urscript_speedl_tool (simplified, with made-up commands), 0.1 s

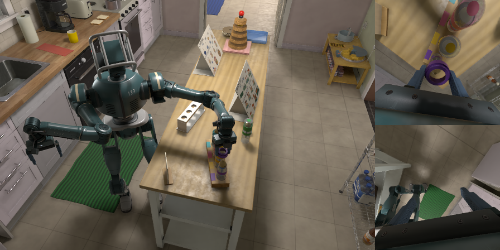R -682 1044 914, -1 100 0, -90 -1 -43, 110. L 179 1085 986, -1 100 0, 96 1 27, 55. Base. Camera 1297, 0 67 74, 100 0 0

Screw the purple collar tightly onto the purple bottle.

right: speedl(in_tool([0.000, 0.000, 0.000, 0.00, 0.00, 0.00]), a=5)
right: rq_move(0)
left: speedl(in_tool([-0.023, -0.004, 0.026, 0.00, 0.00, 0.00]), a=5)
left: rq_move(155)
set_base([0.000, 0.000, 0.00])
